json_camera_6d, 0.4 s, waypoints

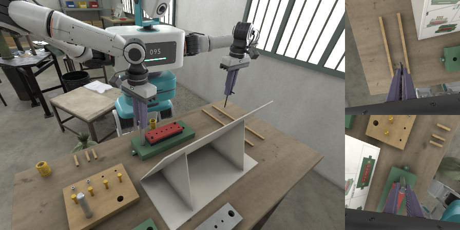R -115 30 645, -4 82 57, -73 -42 55, 17. L 258 -106 811, -3 82 57, -85 28 -45, 4. Base. Camera 539, 4 -82 -58
{"right": {"position": [-0.115, 0.030, 0.645], "rotation": [-0.685, 0.398, -0.610, -0.727, -0.416, 0.546], "gripper": 0.017}, "left": {"position": [0.258, -0.106, 0.811], "rotation": [0.531, 0.502, -0.683, -0.847, 0.282, -0.451], "gripper": 0.004}, "base": [0.000, 0.000, 0.000]}

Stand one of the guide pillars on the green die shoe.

{"right": {"position": [-0.116, 0.047, 0.656], "rotation": [-0.682, 0.401, -0.612, -0.730, -0.409, 0.547], "gripper": 0.000}, "left": {"position": [0.259, -0.106, 0.811], "rotation": [0.531, 0.502, -0.683, -0.847, 0.281, -0.451], "gripper": 0.000}, "base": [0.000, 0.000, 0.000]}
